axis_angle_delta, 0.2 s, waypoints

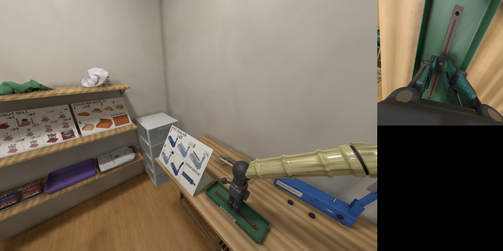R 606 43 37, 0 -1 -100, 94 -35 0, 27. Camera 130 45 688, 78 45 -43, 50 -87 0

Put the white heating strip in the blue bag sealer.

position: 0.3 0.1 2.5; rotation: 0.42 -0.91 0.00 2.8
